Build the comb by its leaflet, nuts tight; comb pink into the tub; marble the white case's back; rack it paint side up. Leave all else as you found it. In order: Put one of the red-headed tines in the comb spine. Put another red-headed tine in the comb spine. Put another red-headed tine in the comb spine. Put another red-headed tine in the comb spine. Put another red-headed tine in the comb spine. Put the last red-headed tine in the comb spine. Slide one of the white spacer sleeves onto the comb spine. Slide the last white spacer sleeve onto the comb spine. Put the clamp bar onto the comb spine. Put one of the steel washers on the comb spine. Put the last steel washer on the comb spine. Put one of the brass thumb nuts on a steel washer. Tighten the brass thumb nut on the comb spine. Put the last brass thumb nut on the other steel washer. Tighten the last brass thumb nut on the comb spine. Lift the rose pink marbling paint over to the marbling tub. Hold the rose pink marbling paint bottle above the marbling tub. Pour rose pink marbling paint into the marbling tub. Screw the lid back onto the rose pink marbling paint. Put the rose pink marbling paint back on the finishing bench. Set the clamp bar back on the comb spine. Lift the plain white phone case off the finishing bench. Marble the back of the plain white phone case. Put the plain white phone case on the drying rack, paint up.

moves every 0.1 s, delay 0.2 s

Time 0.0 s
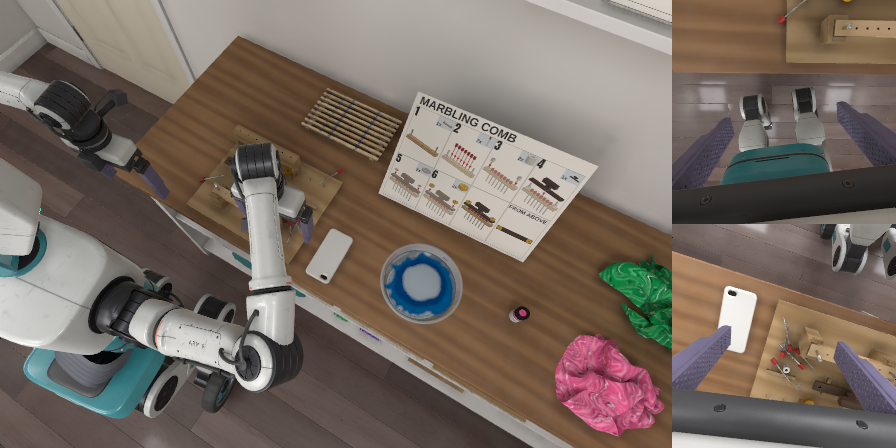C567 R464704334500600500407500537128e471656262 L384698358500600500593500464128e314643382

hold
R500498500 L500498500
R500492500e500492500 L500492500e500492500
R500484500e500483500 L500484500e500483500
R500478500e500478500 L500478500e500478500
R500474500e499476501 L500474500e500477499
R500475500e499477501 L500475500e500478499
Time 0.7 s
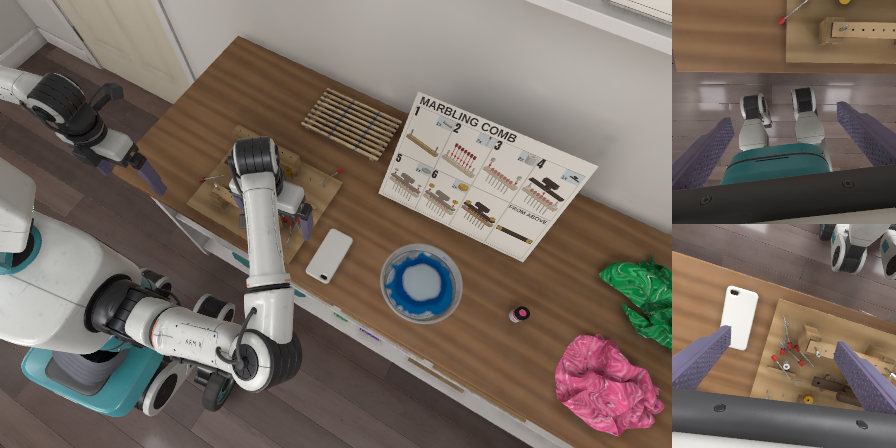C567 R465699334500600500407500537128e470653262 L384693358500600500593500463128e314640382

R500478500e499479500 L500478499e500479499
R500481500e500481500 L500481500e500481500
R500481500e500481500 L500482500e500481501
R500481500e500480500 L500481500e500480501
R500482500e501480500 L500481500e500480501
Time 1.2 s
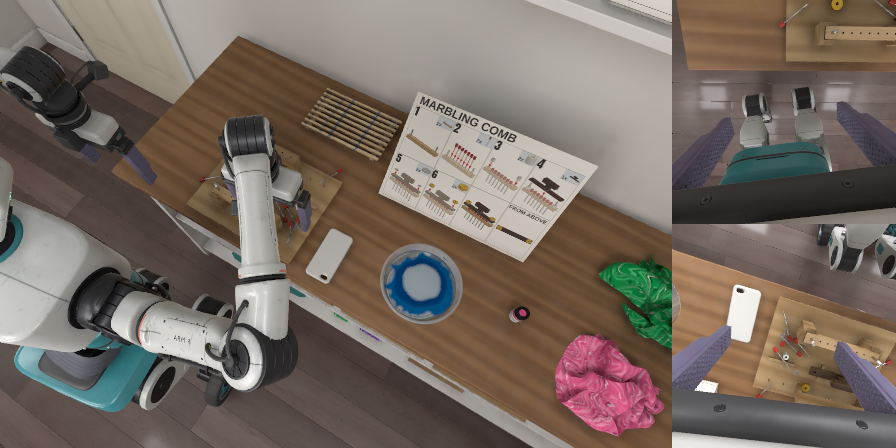C567 R464687334500600500407500537128e470640262 L384680358500600500593500463128e314628382

R500486500e502484499 L500486500e500482502
L500494500e500490501
hold
hold
hold
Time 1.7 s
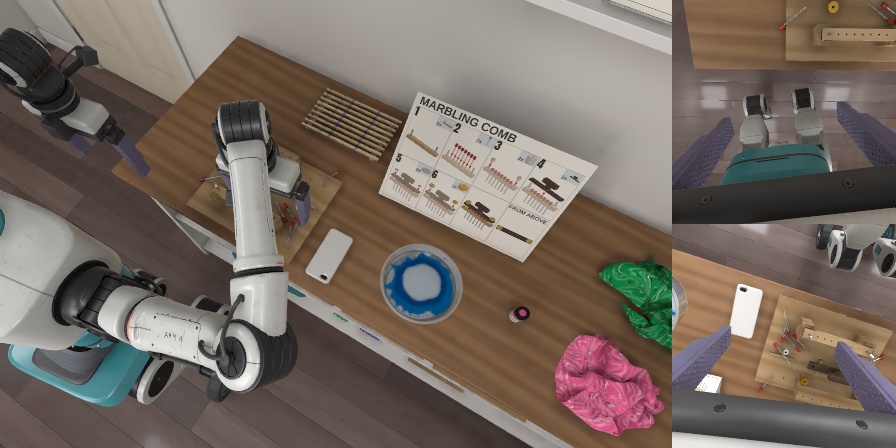C567 R464680334500600500407500536128e471632262 L384673358500600500593500463128e314618382

hold
hold
B500500503
B500500509
B500500516
B500500522
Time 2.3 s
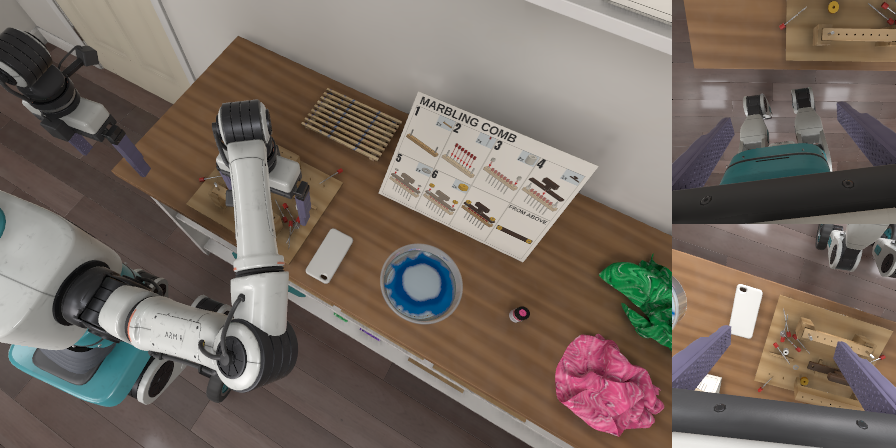C567 R464680335500600500407500536128e471632262 L384673358500600500593500464128e314619382

B500500528
R500500501 B500500535
B500500541
B500500547
B500500552
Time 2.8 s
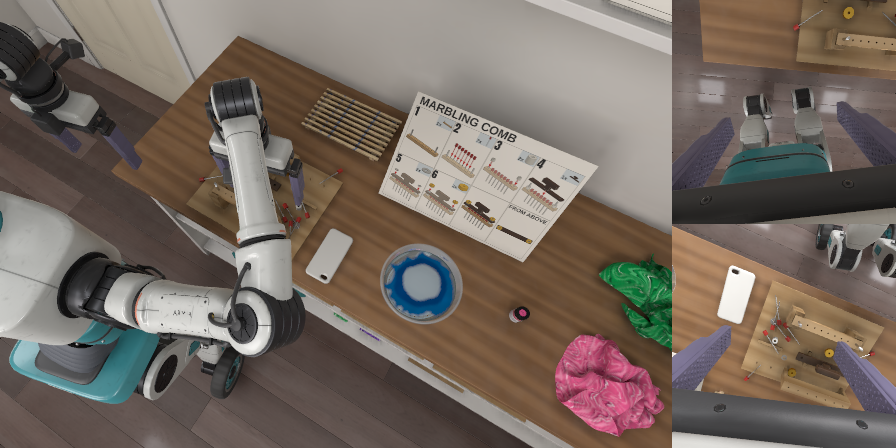C567 R460680346500600500404500527128e473632275 L378673361500600500596500473128e306619379

R499499500 L499500500 B500500557
B500500562
B500500566
B500500570
B500500574
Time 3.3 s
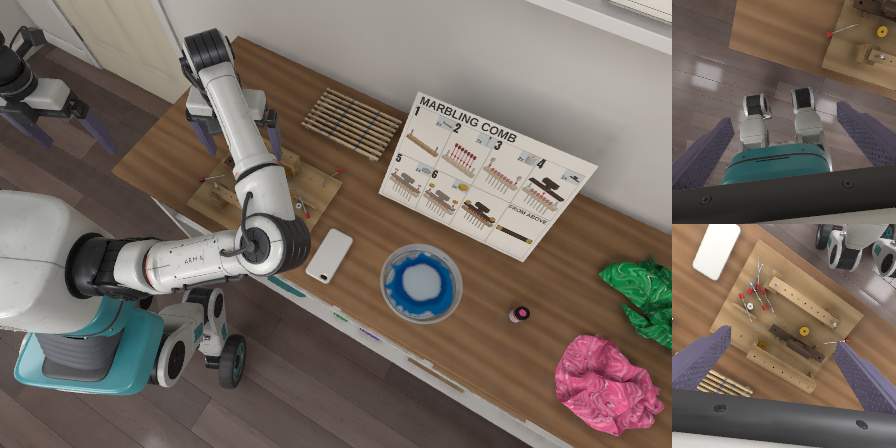C567 R446680369500600500400500507128e474631302 L363673367500600500600500493128e289619369

R500500501 B500500577
B500500579
B500500580
B500500582
B500500583
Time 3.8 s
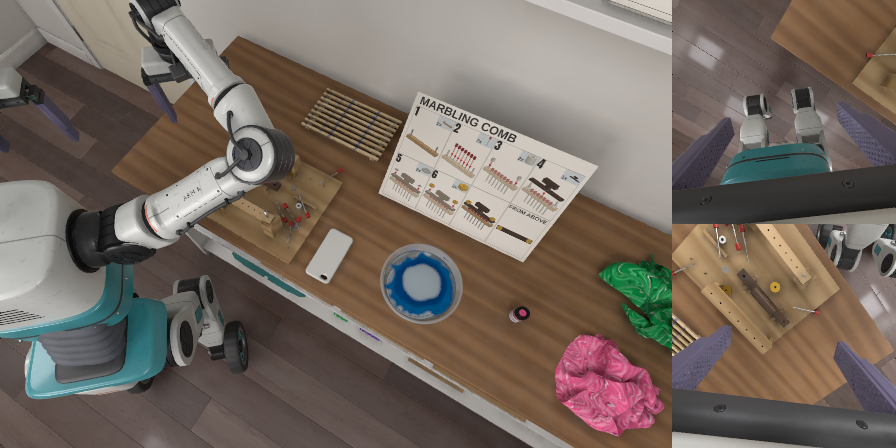C567 R420680395500600500402500478128e466631338 L341673369500600500598500522128e269619350

B500500583
B500500582
B500500582
B500500581
B500500579
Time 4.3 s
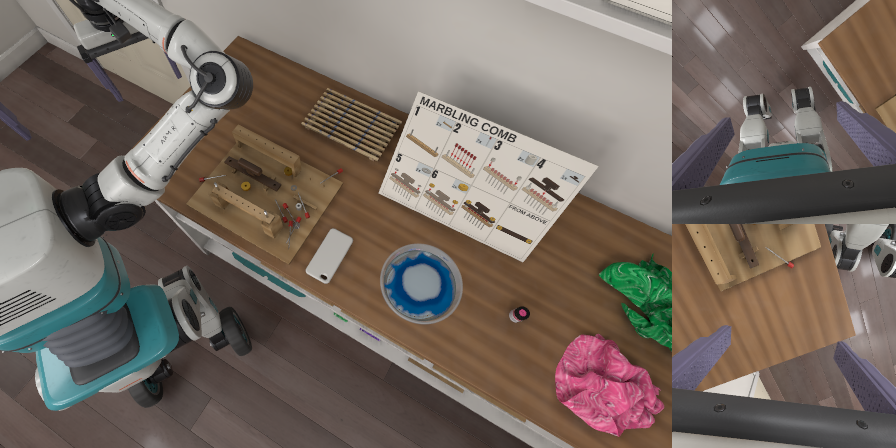C567 R381680415500600500416500446128e440631380 L315673363500600500584500554128e253619318

B500500576
B500500573
B500500570
B500500566
B500500562
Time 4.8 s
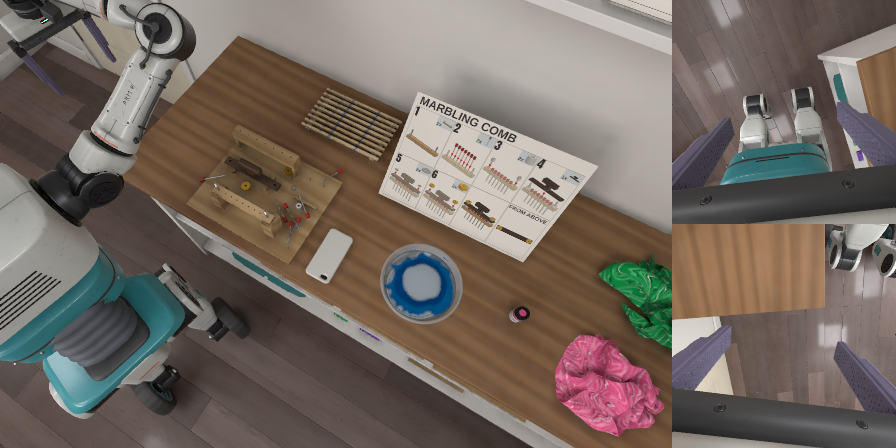C567 R347680420500600500433500426128e417631400 L297673353500600500567500574128e250619296

B500500557
B500500552
R501500500 B500500546
B500500541
B500500535
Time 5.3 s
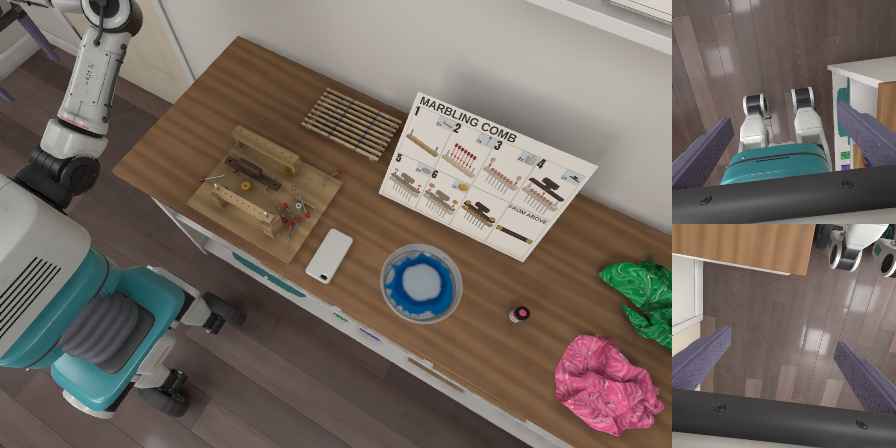C567 R318680417501600500452500412128e390631414 L285673340500600500548500588128e252619274

B500500528
L500500501 B500500522
R501500500 B500500515
B500500509
B499500503
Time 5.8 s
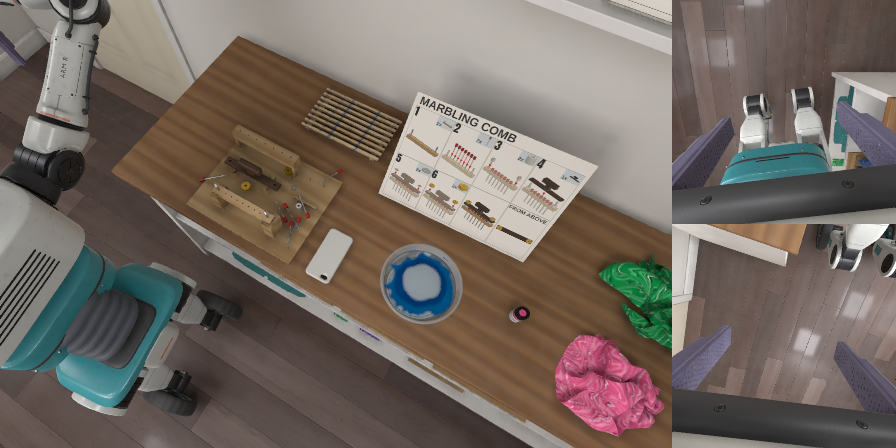C567 R302680413500600500464500407128e375631419 L279673332500600500536500593128e255619262

B493500500
B484500499
B474500499
B465500499
R501500500 B457500500
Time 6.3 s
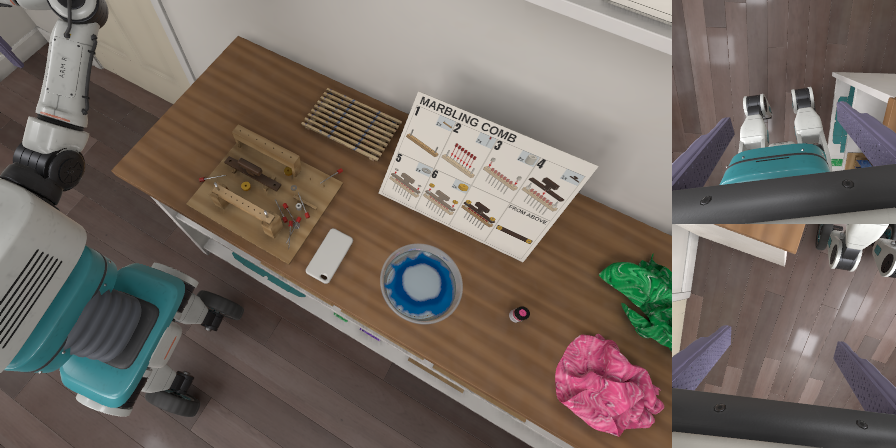C567 R304680411501600500465500406128e376632418 L281673331500600500535500594128e259619260

B450500500
B444500499
B440500498
B436500499
B433500499
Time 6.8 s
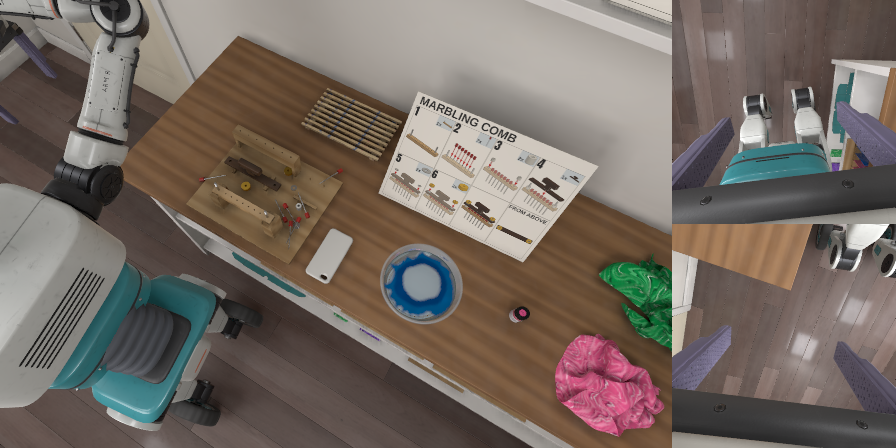C567 R331680401500600500465500406128e406632407 L308673321500600500535500594128e288619249

B432500499
B433500498
R500500500 B435500499
B438500499
L500500500 B442500499
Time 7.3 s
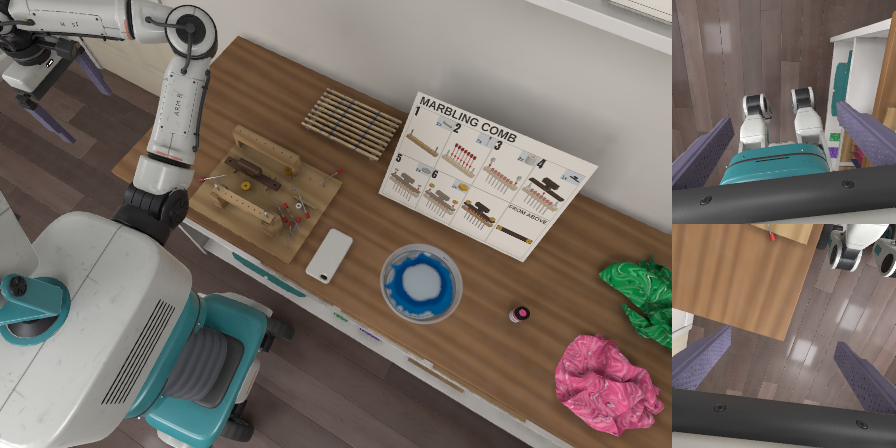C567 R363680389500600500464500407128e435632396 L340673309500600500536500593128e316619239

B447500499
B454500499
B461500499
B470500499
B479500500
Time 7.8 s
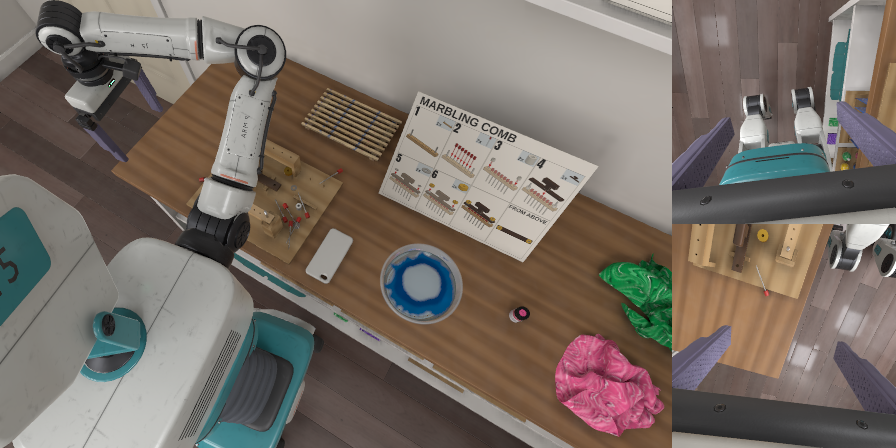C567 R392679378500600500464500407128e464632385 L369673298500600500536500593128e345619228

B488500500
B496500498
B500500490
B501500479
B500500466
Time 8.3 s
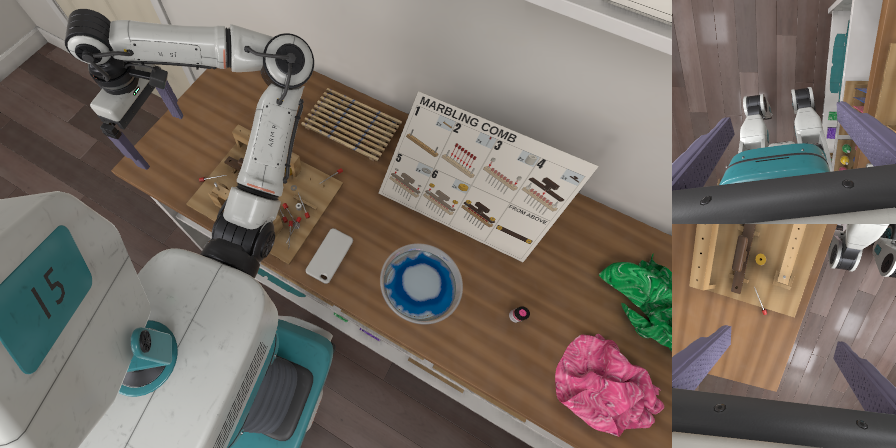C567 R402679375500600500464500407128e474632381 L379673295500600500536500593128e354619225

R502500500 B499500454
L501500501 B499500444
B500500437
B500500431
B500500427
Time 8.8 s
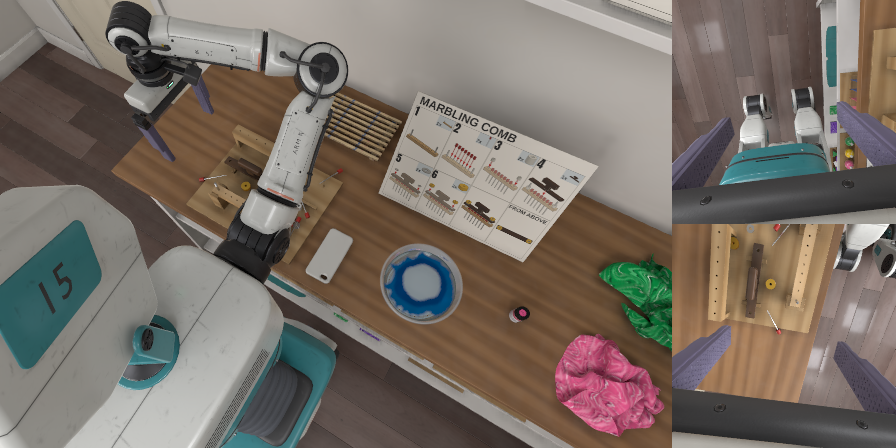C567 R420680380500600500451500413128e492632376 L385673304500600500549500587128e351619238

R501500500 B500500425
B500500426
B500500429
R500499500 B500500434
B500500441
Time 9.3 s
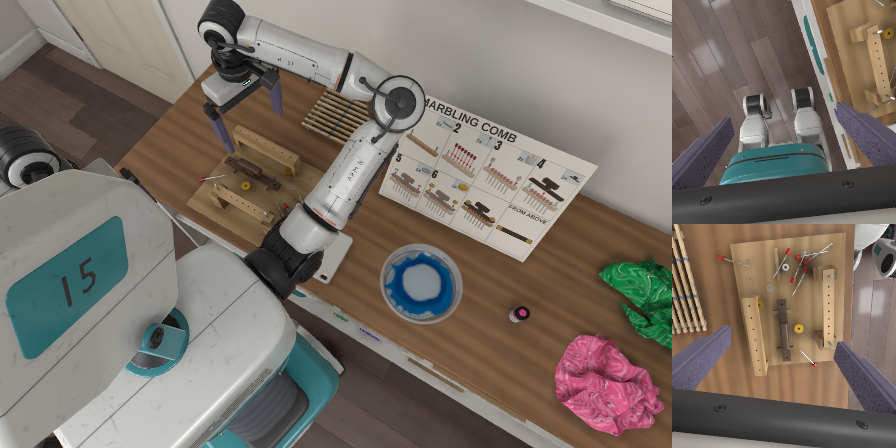C567 R455680381500600500429500430128e523632358 L401673318500600500571500570128e350619264

B500500450
R499500500 B500500460
B500500472
R499500500 L499500500 B500500485
R498500501
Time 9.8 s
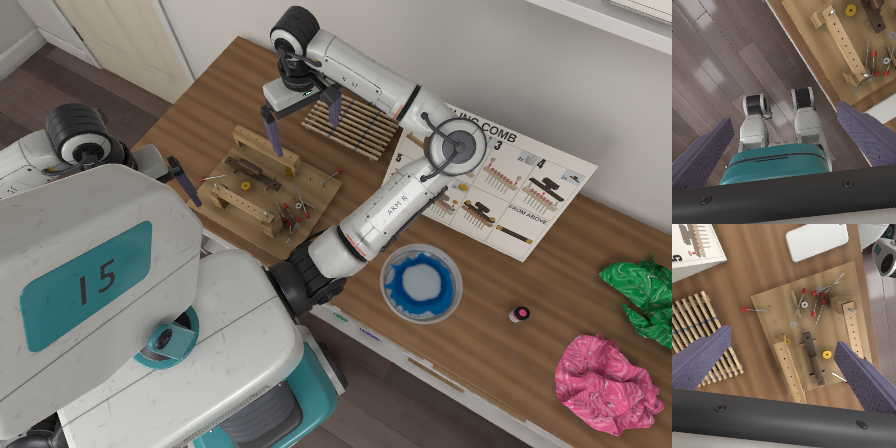C567 R482680376500600500415500447128e543632338 L415673326500600500585500553128e354619284

hold
R500500500
hold
hold
hold
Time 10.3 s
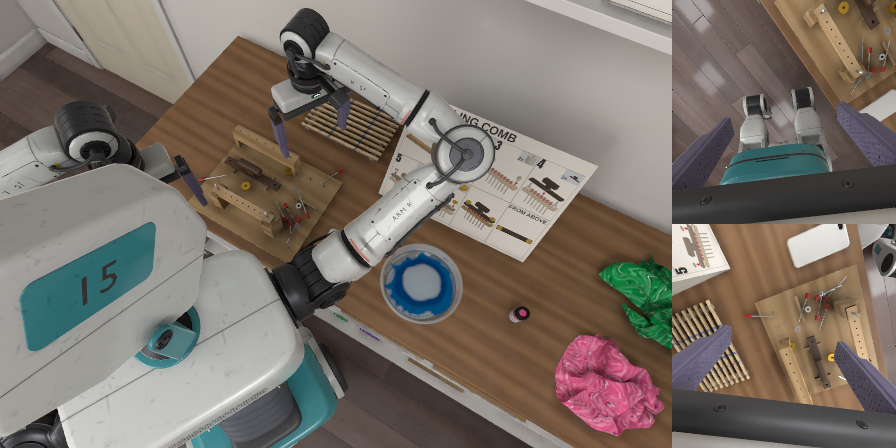C567 R484680375500600500414500449128e545632336 L416673327500600500586500551128e354619286

R502504503499505501460
R505511507499511503460
R510520513498519505460
R514529517496527506500
R517538521493533507460
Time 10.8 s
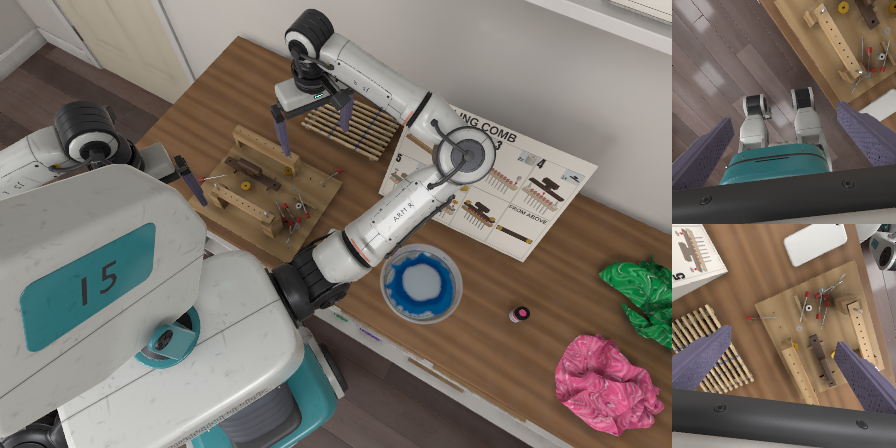C567 R485682377498600499410498456128e546634336 L416673327500600500586500551128e354619286

R518544523492537507460
R517550522491538506460
R515553520489537504460
R513556518487535502460e499545506 Le500500500
R511557515486532500460
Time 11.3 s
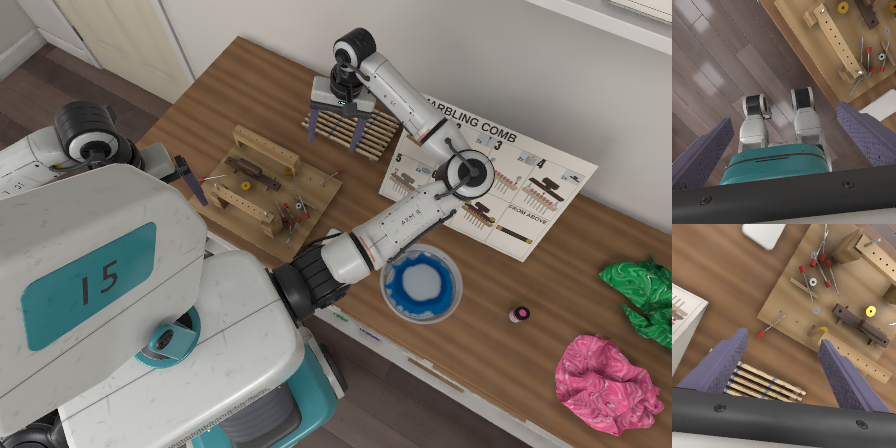C567 R494703388482598492403484519088e553658339 L417673327500600500586500551128e354619286

R509553512487528498473
R506544511489524497500
R503532508493517498500
R501521506496510499500
R500509504499505499500
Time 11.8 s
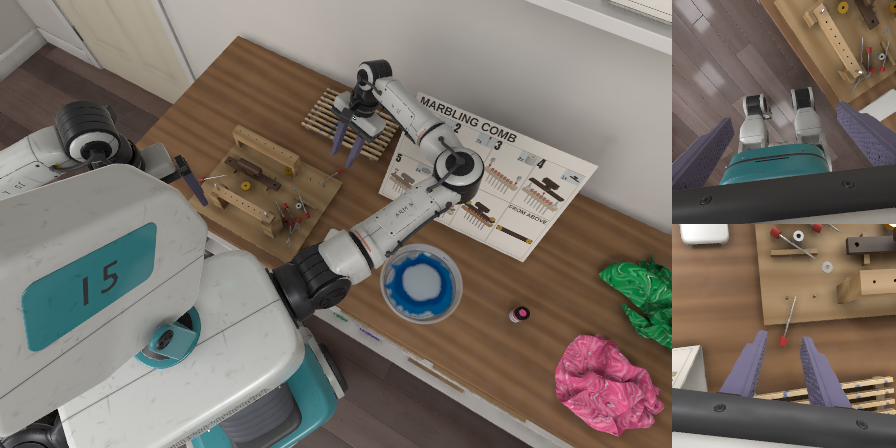C567 R499732395474594480430496572031e550658343 L417673327500600500586500551128e354619286

hold
hold
hold
R500504500
R499508499
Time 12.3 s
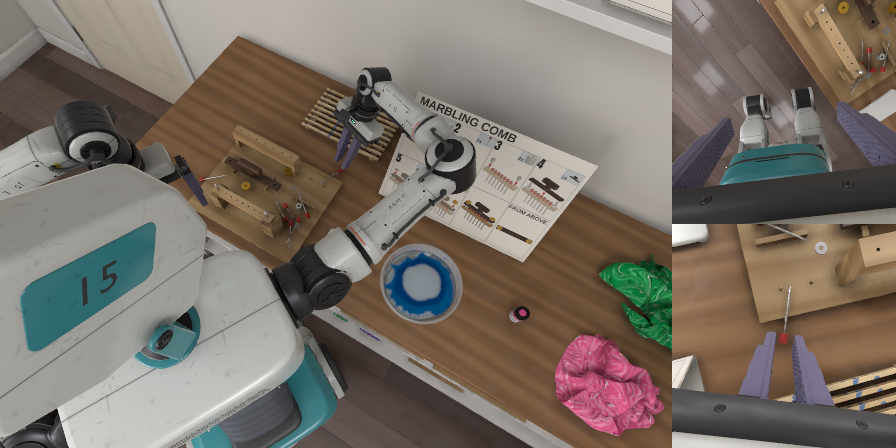C567 R500738397473594479438500578021e548655345 L417673327500600500586500551128e354619286

R498511499499499501500
R498514499
R498514499
R498513499
R499510499
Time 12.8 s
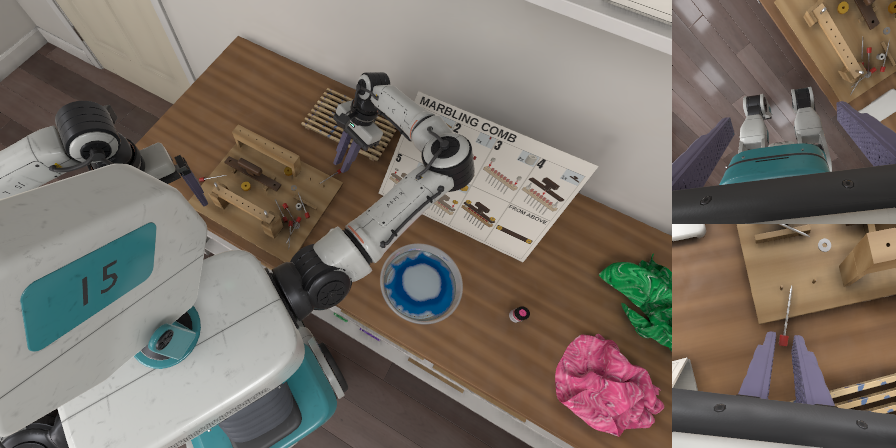C567 R499743396473594478437500578021e547655347 L417673327500600500586500551128e354619286

R499506499
R499503500
hold
hold
R500500500500500500496
